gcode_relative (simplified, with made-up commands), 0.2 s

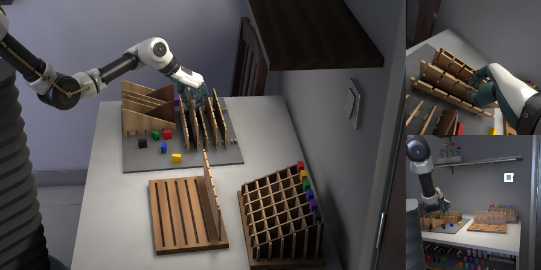R 579 -380 108, 3 -3 -100, 72 -69 5, 16, tips 15 31 124, 24 62 126, 6 62 125, -10 40 66, -22 39 59. Base. Camera -685 -1569 1067, 63 57 -53, 67 -74 -1

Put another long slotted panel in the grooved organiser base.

G91 G1 X0.2 Y0.0 Z-1.2 A0.0 B0.0 C0.0 S5.7
M100 (thumb) -0.1 4.9 0.4
M100 (index) 0.0 -6.0 0.0
M100 (middle) 1.1 -5.2 0.5
